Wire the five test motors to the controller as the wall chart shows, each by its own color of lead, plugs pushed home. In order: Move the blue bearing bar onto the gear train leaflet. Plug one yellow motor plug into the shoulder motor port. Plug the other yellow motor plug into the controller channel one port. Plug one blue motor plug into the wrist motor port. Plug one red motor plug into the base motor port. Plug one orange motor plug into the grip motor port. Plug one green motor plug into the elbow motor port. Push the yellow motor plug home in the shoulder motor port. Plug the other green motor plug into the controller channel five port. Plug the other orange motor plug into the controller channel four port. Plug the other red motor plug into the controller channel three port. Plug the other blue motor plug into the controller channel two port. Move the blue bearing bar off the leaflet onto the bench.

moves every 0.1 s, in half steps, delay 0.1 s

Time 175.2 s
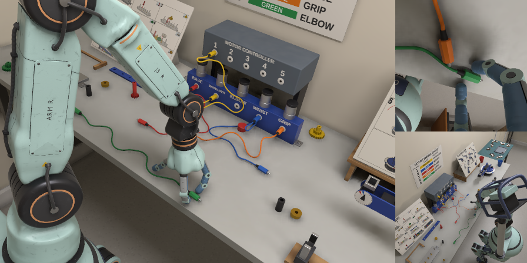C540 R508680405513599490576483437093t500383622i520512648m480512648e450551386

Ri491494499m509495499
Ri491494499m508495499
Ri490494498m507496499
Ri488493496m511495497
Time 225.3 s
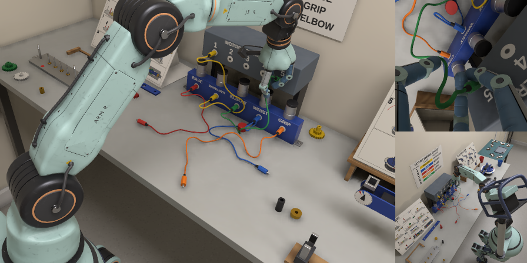C540 R565637470517596521560473575020t500460647i507512647m501500642e482570408

Rm491505505
Rt500480500i510500500m491505502
Rt500485501i511498499m493505500
Rt500478499i510499500m493505500
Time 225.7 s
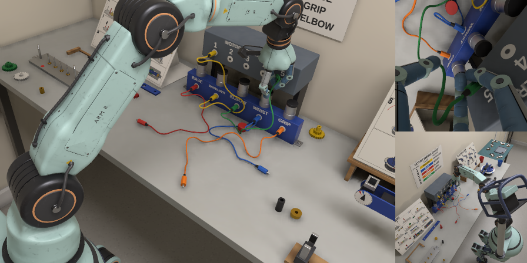C540 R565637470517596521560473575026t500456647i508511647m495502645e482571408

Rt500475495i510503500m491505501
Rt500475494m490506502
Rt500478493m489506502
Rt500485495m491505501
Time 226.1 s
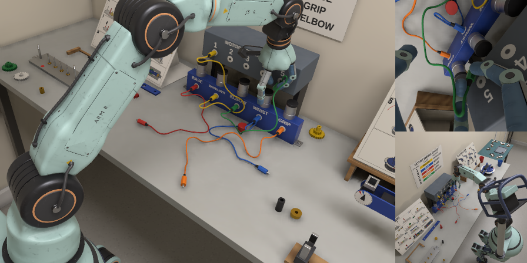C540 R565637471517596521560473575061t500424643i520512646m486508645e482571408

Rt500489496
Rt500492497i501500500
Rt500493498
Rt500494498
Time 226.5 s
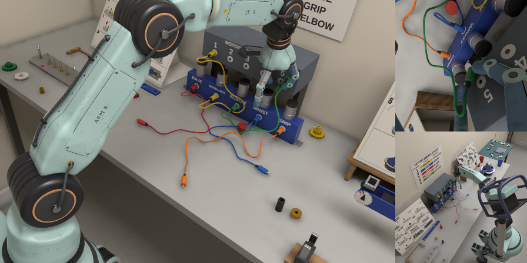C540 R565637471517596521560473575081t500407638i522514647m477513646e482571408

Rt500494497
Rt500493496
Rt500493497
Rt500494497
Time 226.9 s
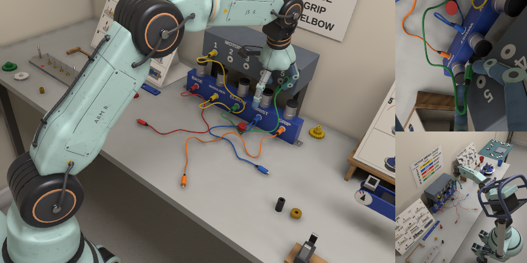C540 R565637471517596521560473575087t500399634i523513647m477513646e482571408

Rt500494496i493496502m507496502
Rt500492493i493496501
Rt500493494i492495500m508496501
Rt500494495i489494498m511494498
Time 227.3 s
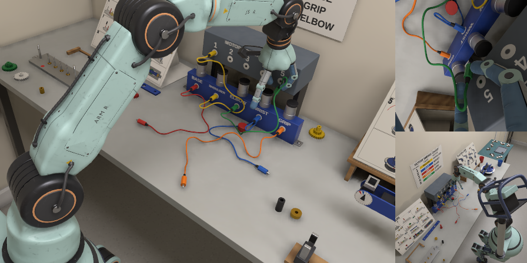C540 R565637471517596521560473575087t500390629i519511648m481511648e482571408

Rt500495496i489493497m512493497
Rt500497497i490494497m510494496
Rt500500499
Ri496498498
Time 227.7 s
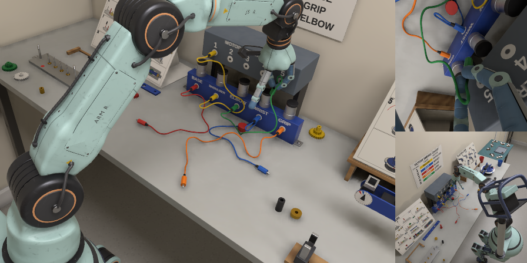C540 R565637471517596521560473575073t500383623i507504646m493504646e482571408

Rt500499499m503499499
hold
Ri498500499
hold
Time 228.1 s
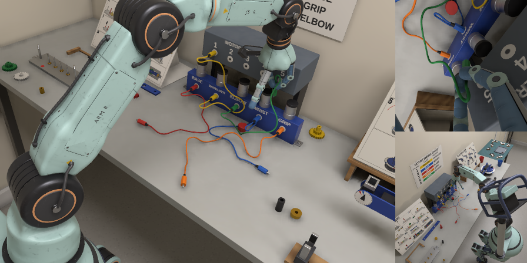C540 R565637471517596521560473575071t500383622i506502645m494503645e482571408

Rt500501501
R497502494
R487504477498500502500
R475508459496500502500t500499499
